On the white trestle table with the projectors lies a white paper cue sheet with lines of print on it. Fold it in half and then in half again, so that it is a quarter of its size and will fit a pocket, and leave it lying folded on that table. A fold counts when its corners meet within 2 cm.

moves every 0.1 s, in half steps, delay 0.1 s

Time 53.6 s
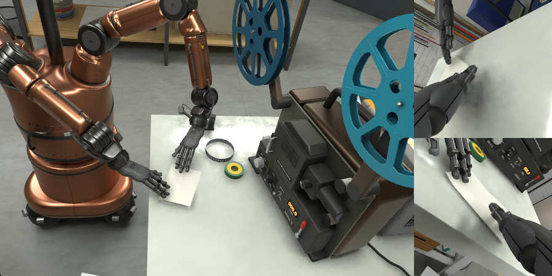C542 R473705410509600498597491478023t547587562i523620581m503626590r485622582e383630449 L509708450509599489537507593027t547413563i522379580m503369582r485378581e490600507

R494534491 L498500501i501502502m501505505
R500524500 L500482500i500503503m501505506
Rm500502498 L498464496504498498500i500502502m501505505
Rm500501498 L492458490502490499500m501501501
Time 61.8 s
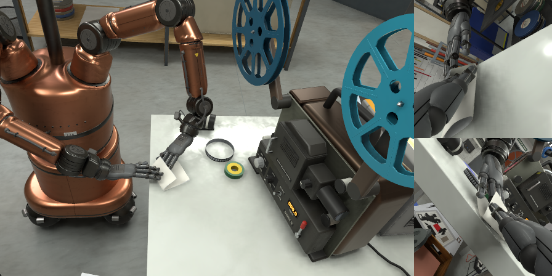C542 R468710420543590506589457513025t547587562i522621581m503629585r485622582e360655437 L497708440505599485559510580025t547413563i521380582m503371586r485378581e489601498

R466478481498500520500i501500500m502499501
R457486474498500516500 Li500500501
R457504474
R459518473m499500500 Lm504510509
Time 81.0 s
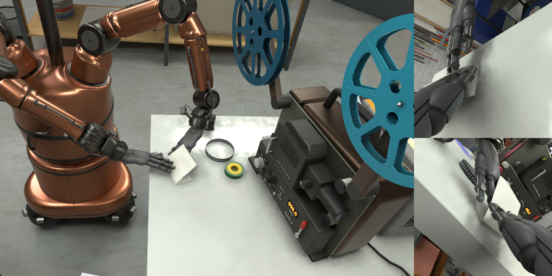C542 R476709431534594497594466493025t547587562i523621581m503629585r485622582e372634442 L506708448507599485548509587025t547413563i522380581m503371585r485379582e490601504

Ri500499501 Lm502512511
Li500501501
R497500499 Li500500501
R485496495 Lm502512512
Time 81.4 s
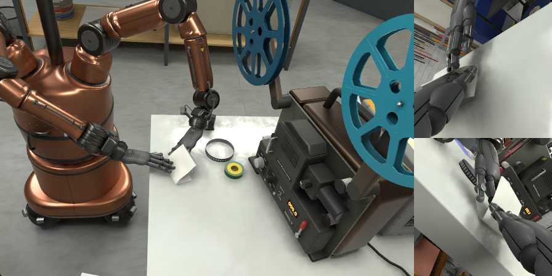C542 R476709431534594497594466493025t547587562i522621581m503629585r485622582e372634442 L506708448507599485548509587025t547413563i522380581m503371585r485379582e490601504

R475494491
R471502488
R471510488
R471512488
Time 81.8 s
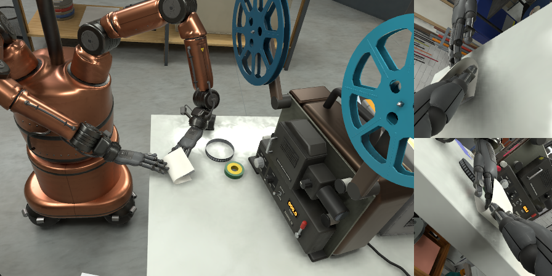C542 R471709429534594497594466493025t547587562i522620581m503629585r485622582e368633440 L506708448507599485548510587025t547413563i522380582m504371585r485379582e490601504

R475510491
R485504495 Lm502513512
Li501500500
hold
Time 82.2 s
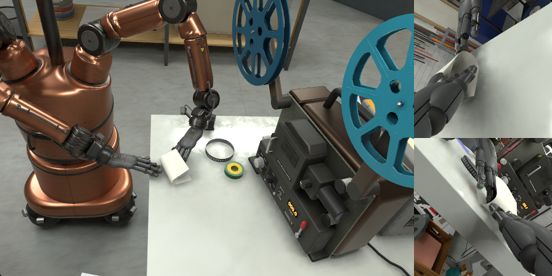C542 R466710427534594497594466493025t547587562i522620581m503629585r485622582e363635438 L506708448507599485548510587025t547413563i522380582m504371585r485379582e490601504

R502500499
R502494495498498501500
R506472483495488504500
R511454474491482506500
R522458480492484507500
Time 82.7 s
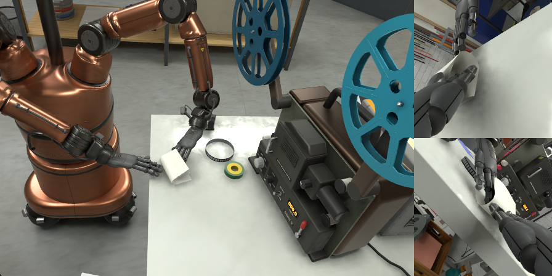C542 R467707425533594497594467498025t547587562i522620581m503629585r485622582e363634438 L506708448507599485548510587025t547413563i523380582m504371586r485379582e490601504

R534470493495488509500
R538488502497492508500
R529504508499496507500
R515514505498498505500
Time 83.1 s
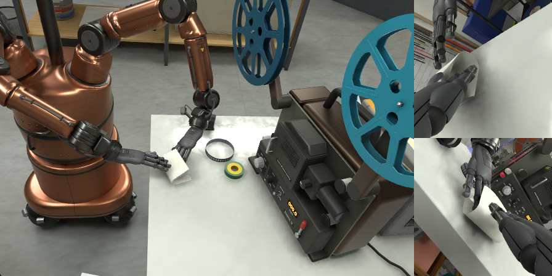C542 R473701423528596496596472508025t547587562i522620581m503629585r485622582e370632441 L506708448507599485548510587025t547413563i523380582m504371585r485379582e490601504

R505518502498500505500 L502506504
R503512501 L501496502
L499488503
L498486505506496498500
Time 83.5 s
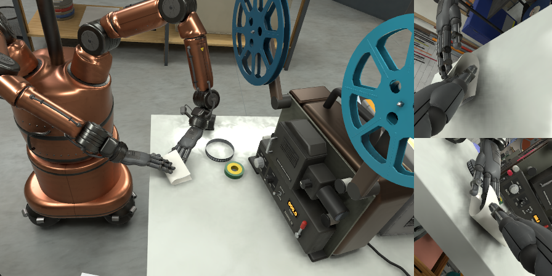C542 R475704424525597495597476509025t547587562i522620581m503629585r485622582e374633443 L506707448507599486548509587024t547413563i523380582m504373588r485379582e490600504

L500490506504494498500m501507506
L509496507m500503502
L518500508m499501500
L518502508m499499499
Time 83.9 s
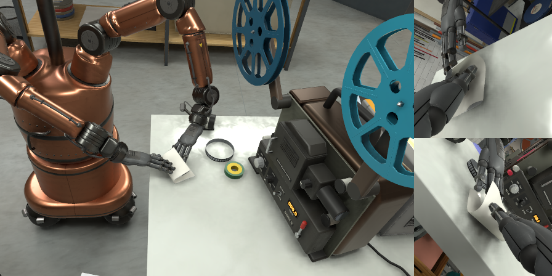C542 R475704424525597495597476509025t547587562i522620581m503629585r485622582e374633443 L507705449508599487546507589020t547413563i523380582m505380595r485379582e488598505

L516506507m499496497
L509518505m499495496
L503526501m499496496
L498520501m499499498
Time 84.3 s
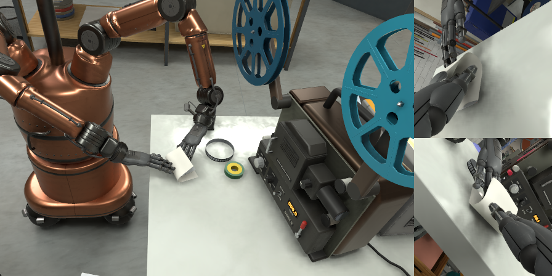C542 R475704424525597495597476509025t547587562i522620581m503629585r485622582e374633443 L510707451508599488546507589023t547413563i523380582m504374588r485379582e489600505

Lm500502502
Li500501501m501503504
Li500502502m501504505
R498496496
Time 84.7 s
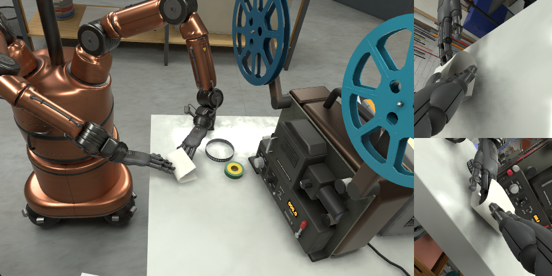C542 R475704424525597495597476509025t547587562i522620581m503629585r485622582e374633443 L510709451508599486546509588027t547413563i522378579m503369583r485379582e490601505

R495484489500500504500 Li500502503m501505506
R495470478499500507500 Li500502503
R501462476497504510500 Li500503503m502506507
R505462476497508514500 L497506499i500503503m502506507
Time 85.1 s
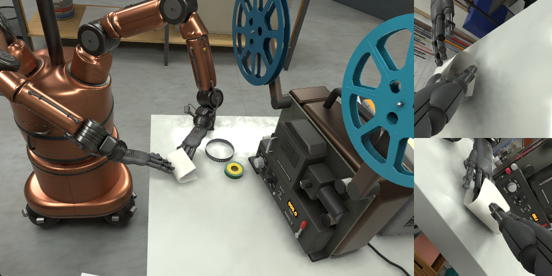C542 R474700421521598494597480509025t547587562i522620581m503629585r485622582e374631443 L510708451508599486546509588026t547413563i522378580m503369583r485379582e490601505

R508470477497512519500 L492506497506504498500i500503503m502506507
R507478480495512519500 L485508495506508498500i500503503m502506507
R504488488496506512500 L480508493504510498500m503507508
R500496496500502504500 L480508493504512498500
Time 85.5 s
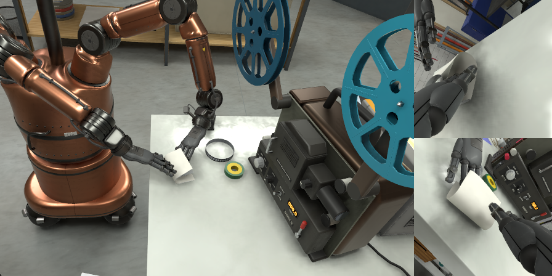C542 R475694416508599490600492502025t547587562i522620581m503629585r485622582e382624449 L508708450507599486549509587026t547413563i521379581m502370584r485379582e490601504

L479508491506512498500
L480508493506512498500i502502503
Lm504507508
L494508500m504508508
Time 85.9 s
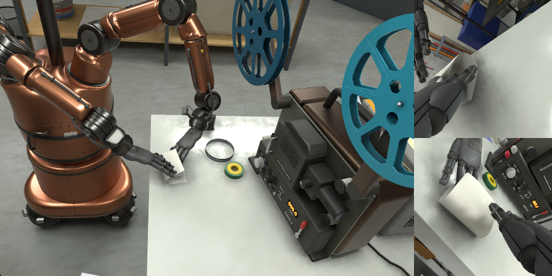C542 R475694416507599491600493502025t547587562i522620581m503629585r485622582e383624450 L505708448506599485555509583025t547413563i522380581m502370585r485379582e490601502

hold
Li502502502
Lm504508507
Lm505508507
R502510504501502502500
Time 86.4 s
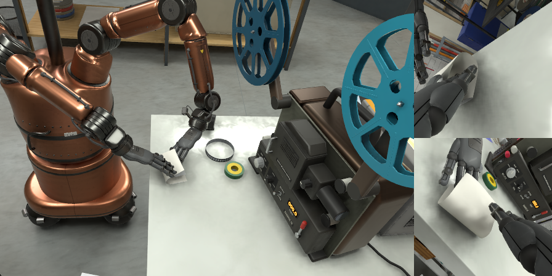C542 R475694416507599490600493502025t547587562i522620581m503629585r485622582e383624450 L505708448506599485555510583025t547413563i522380582m503371585r485379582e490601502

R503526507500506504500 Lm505508508
R505532507499508507500
R506528504500504506500
R503526503500502506500
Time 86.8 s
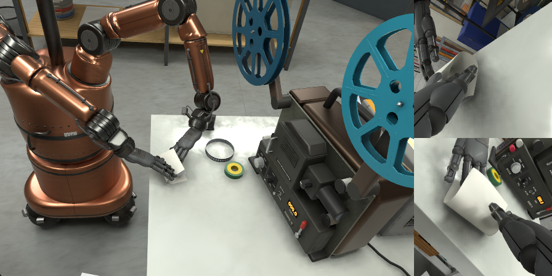C542 R476698417503599490600497498025t547587562i522620581m503629585r485622582e385625451 L505708448506599485555509583025t547413563i523380581m503371585r485379582e490601502

R503526503500502506500 Lm505508509
R503524501500502506500
R503524501500502506500
R503518501500500506500 Li500502502
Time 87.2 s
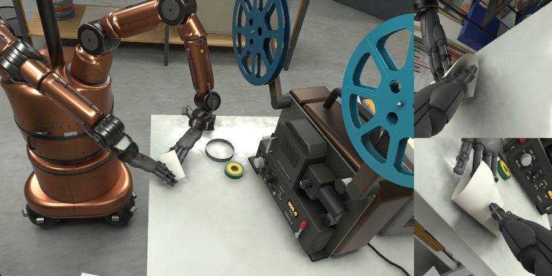C542 R476704418498600491600501497025t547587562i522620581m503629585r485622582e389630453 L505708448506599485555510583025t547413563i523380581m504370585r485379582e490601502

hold
Lm504509509
hold
Li499501502
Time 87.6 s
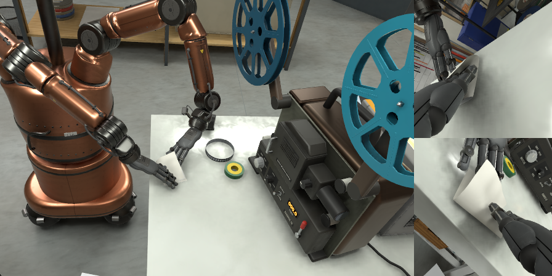C542 R476706418496600491600503497025t547587562i522621580m503629585r485622582e390632454 L505708448506599485555510583025t547413563i523380582m504371585r485379582e490601502

L498502501
Ri500499502m500499501 L499492498i499501501
L501486497
Ri500498503 L502486499
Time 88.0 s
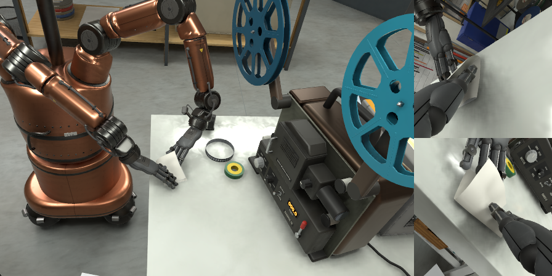C542 R476706418497600491600503497026t547587562i523622580m503629585r485622582e390632454 L505707447506599486555508583022t547413563i522382584m506374589r485379582e489600502

L510492503504502498500i500497497m501504503
Ri500497503 L518496508m500501500e504502505
L521500509m499498498
Rm501499501 L521502509i500500499m498497498
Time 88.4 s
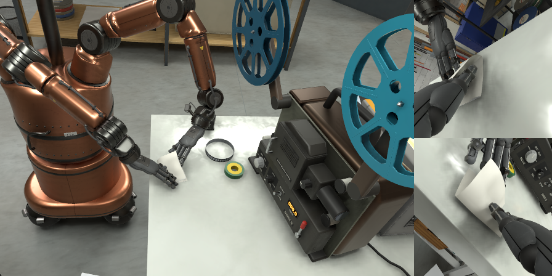C542 R477706418497600491600503497025t547587562i523621581m503629586r485622582e390632454 L508705448507599488556506582021t547413563i522380583m507378592r485379582e488599502

R498504501 L513512505i500500499m497495496
L505524502m497495495
Ri500498502 L500522500i500501500
Li501501500m498500499
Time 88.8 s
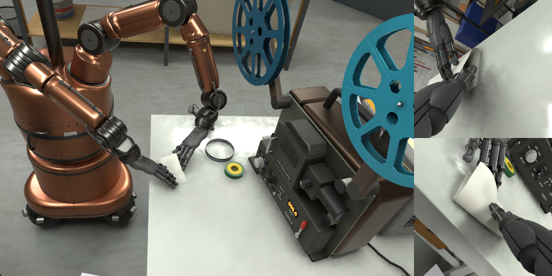C542 R477706418497600491600503497024t547587562i522620581m504629586r485622582e390632454 L510708450506599487556508582025t547413563i521380582m504370585r485379582e490602502

Li502501500
Li502501500m499501501
Rm500499501 Li502502501
R498498501500500500500i502499501 Li502500498m499501502
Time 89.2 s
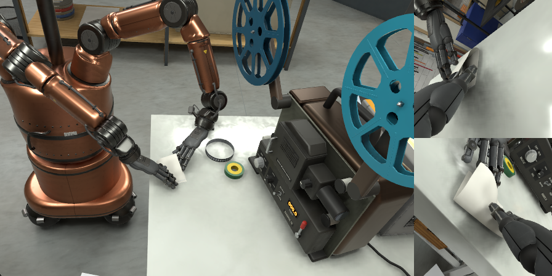C542 R477706418497600491600503496024t547587562i521620581m504629585r485622582e390632454 L510708450505599486556509582025t547413563i521379582m504370584r485379582e491603503

R500488500 Li502500498
R497478499500500496500i502499501 Li503500498m499502502
R496472500501500491500m500501500 Li503500498m499503503
R490474502501500487500i500501499 Li503500497m499504504
